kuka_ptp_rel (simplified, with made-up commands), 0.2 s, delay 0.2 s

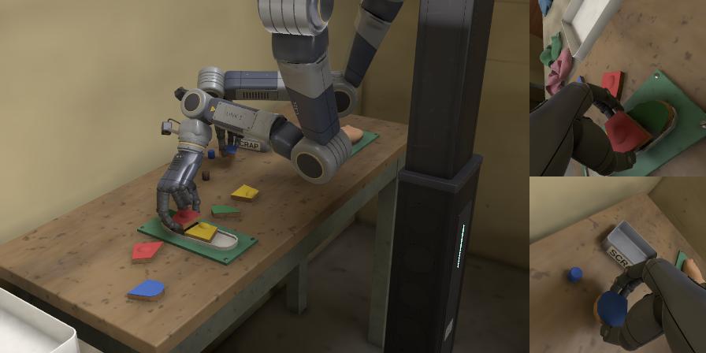R joints -21 28 -14 64 -29 -103 106, 490 -111 51, 0 0 -100, 23 -97 0, 42, tips 15 17 124, 24 74 125, 6 74 126, -11 43 56, -22 42 50. L joints 97 -16 -100 91 -51 -101 78, 351 231 42, -21 -4 -98, -8 -100 6, 52, tips 14 -13 124, 24 -80 126, 6 -79 126, -11 -43 56, -22 -42 51. Torso joints 735. Base. Camera -420 1028 645, 52 -74 -42, -82 -57 -2

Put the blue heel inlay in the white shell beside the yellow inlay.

R: PTP_REL {A1 -0.04, A2 0.09, A3 0.00, A4 -0.16, A5 0.02, A6 0.02, A7 0.05}
R: GRIP(27.5)
L: PTP_REL {A1 -0.36, A2 -0.97, A3 1.72, A4 -0.72, A5 -1.01, A6 1.51, A7 -0.28}
L: GRIP(37.3)
